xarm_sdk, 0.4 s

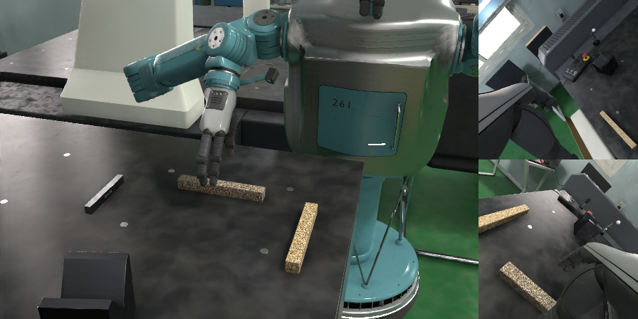R 553 -223 63, 0 1 -100, 100 -1 0, 96, tips 15 -11 123, 21 104 125, 4 105 125. L 567 15 372, 0 0 -100, -100 0 0, 96, tips 15 12 123, 21 -106 124, 4 -106 125. Camera 1316 48 497, -85 -26 -46, -29 96 0
right.set_servo_cartesian([553.0, -223.1, 62.7, 179.9, -0.3, 89.6])
right.set_gripper_position(850)
right.move_thumb(15.1, -10.9, 123.4)
right.move_index(21.2, 104.2, 124.7)
right.move_middle(4.0, 105.2, 125.3)
left.set_servo_cartesian([567.1, 15.3, 371.8, -180.0, 0.0, -90.0])
left.set_gripper_position(850)
left.move_thumb(15.2, 12.0, 123.1)
left.move_index(21.2, -105.7, 124.2)
left.move_middle(4.1, -106.2, 125.3)

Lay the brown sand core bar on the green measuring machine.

right.set_servo_cartesian([553.2, -223.0, 24.4, 179.9, -0.3, 89.6])
right.set_gripper_position(557)
right.move_thumb(15.3, 9.1, 124.4)
right.move_index(21.1, 84.4, 125.6)
right.move_middle(4.1, 84.6, 125.3)
left.set_servo_cartesian([567.2, 15.2, 371.6, -180.0, 0.0, -90.0])
